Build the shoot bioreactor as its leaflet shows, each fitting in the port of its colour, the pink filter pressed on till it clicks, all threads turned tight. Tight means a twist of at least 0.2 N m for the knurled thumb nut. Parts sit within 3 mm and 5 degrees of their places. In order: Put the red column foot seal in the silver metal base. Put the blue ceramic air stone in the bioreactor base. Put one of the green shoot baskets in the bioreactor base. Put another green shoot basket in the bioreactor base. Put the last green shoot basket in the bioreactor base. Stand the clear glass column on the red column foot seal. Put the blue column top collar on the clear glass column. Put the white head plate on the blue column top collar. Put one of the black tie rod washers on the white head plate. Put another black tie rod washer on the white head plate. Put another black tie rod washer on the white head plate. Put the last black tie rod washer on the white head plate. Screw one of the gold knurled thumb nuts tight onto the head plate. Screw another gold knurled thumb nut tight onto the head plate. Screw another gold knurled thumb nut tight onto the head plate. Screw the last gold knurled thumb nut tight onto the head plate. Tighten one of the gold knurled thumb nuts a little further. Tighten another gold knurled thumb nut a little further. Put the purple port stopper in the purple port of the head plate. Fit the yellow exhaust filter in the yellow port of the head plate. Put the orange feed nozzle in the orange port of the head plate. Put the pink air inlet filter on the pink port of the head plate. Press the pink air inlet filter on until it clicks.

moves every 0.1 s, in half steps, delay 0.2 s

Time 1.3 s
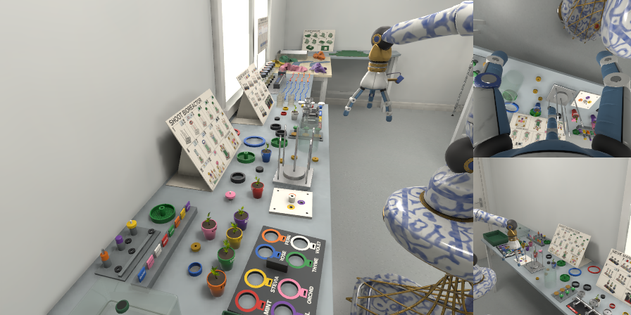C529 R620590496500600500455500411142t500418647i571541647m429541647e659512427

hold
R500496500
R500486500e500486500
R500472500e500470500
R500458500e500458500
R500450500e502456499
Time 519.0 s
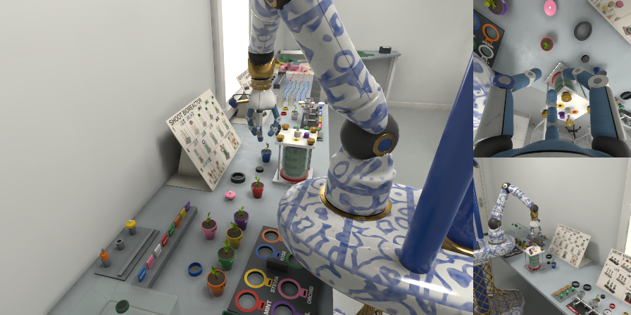C529 R516593456503600500521499598040t500472647i524514647m476514647e521490386

R388540445499454507500e478516480
R386540446501452506500
R387540443501452506500
R387540443501454506500
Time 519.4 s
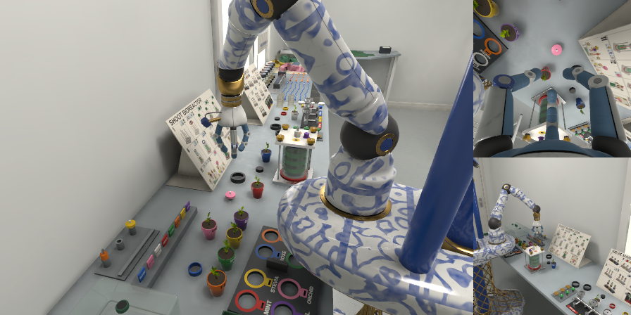C529 R493601445500600501488499599040t500472647i524514647m476514647e516494380

R388538445500454504500
R388538445500454504500
R388540445501454506500e462542489
R388540445502454508500e459546488
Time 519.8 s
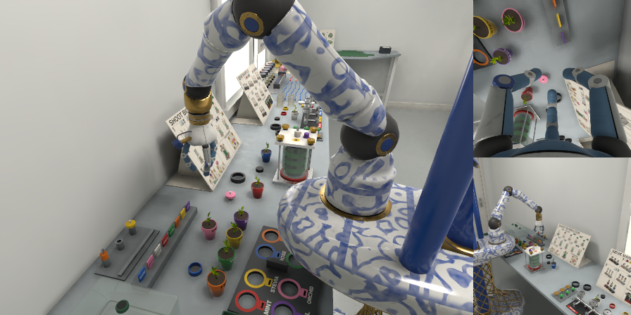C529 R467610432498600502452498588040t500472647i524514647m476514647e507502376

R388540445501452506500e459550491
R388540445503452505500e459554495
R389540446503454505500e460560497
R392538447503456505500e462564500
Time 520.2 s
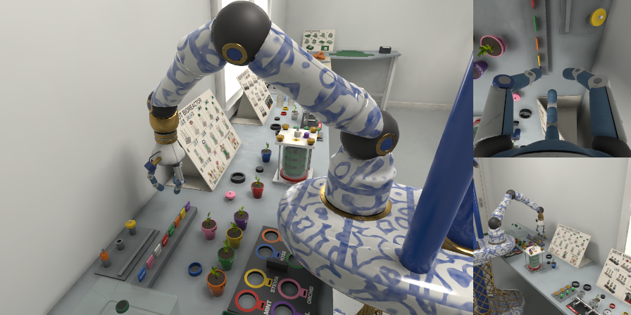C529 R443618421495600502426495567040t500472647i524514647m476514647e499513373

R398538451503458505500e463566504
R419534460503466505500e471556505
R442526472501474506500e480542504
R470514487
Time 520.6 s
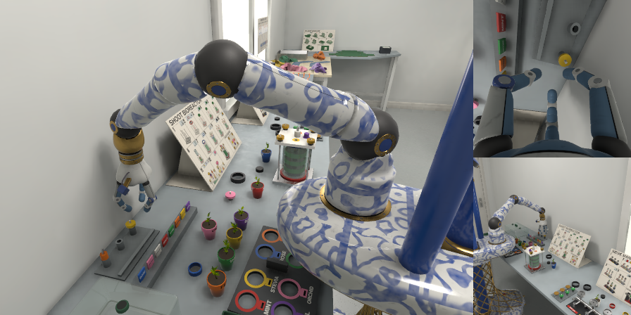C529 R423625410492600503410492543040t500472647i524514647m476514647e491526373

R490506499499496503500
hold
hold
R499518503501500502500
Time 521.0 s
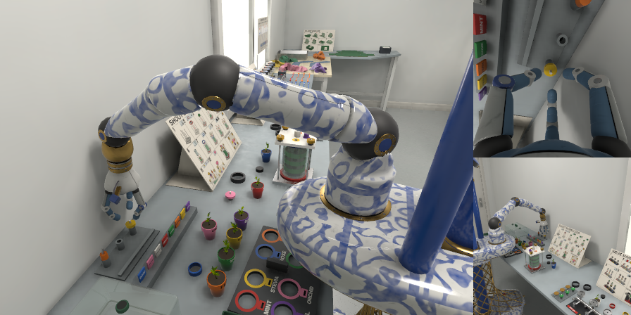C529 R419627409491600502408490537040t500472647i524514647m476514647e490529374

R498536505
R500544504
R499540503
R500532500
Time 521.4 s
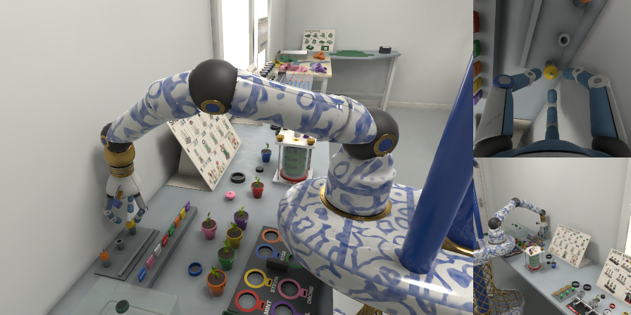C529 R419633410490599503408490537040t500472647i524514647m476514647e488533374

R500524500
R502512499
R503504501
hold
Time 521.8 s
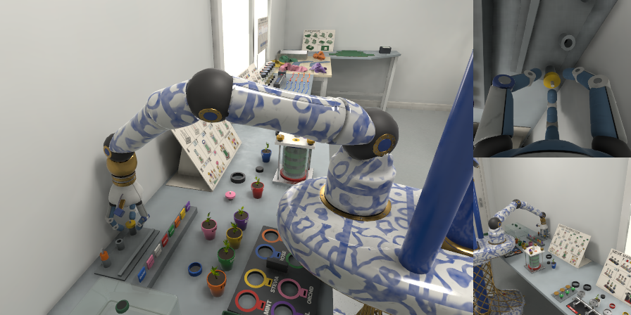C529 R419638409490599503408490537040t500472647i524514647m476514647e487535375

Rt500504500i497498500m503498500
Rt500506500i495497500m505497500
Rt500506500
Rt500506500i495497500m505497500
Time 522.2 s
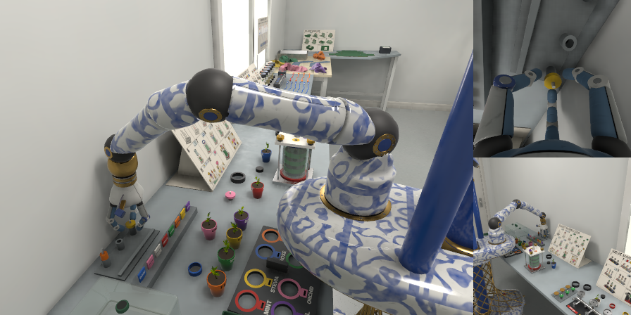C529 R419639410490599503408490537035t500475647i522513647m478513647e487535375

Rt500506500i495497500m505497500
Rt500504500i495497500m505497500
Rt500500499i499499499m505497500
Rt500504498i496497498m502499499
